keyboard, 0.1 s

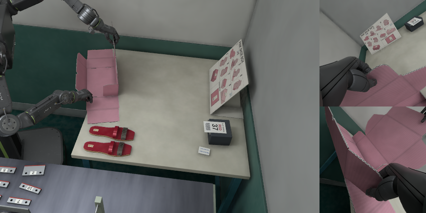R -339 1197 1209, 29 93 23, 61 -37 70, 0, tips 14 35 104, 19 46 106, 4 45 105, -11 39 102, -23 41 92. L -204 914 1359, 9 100 2, -96 9 -25, 0, tips 13 -45 101, 17 -55 104, 3 -56 105, -12 -58 102, -24 -59 92. Base. Camera 2045, 4 71 70, 100 -6 0

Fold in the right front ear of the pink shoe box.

R> d5 r2 w6 k2 q4 j1 L> thumb 0 -1 -1
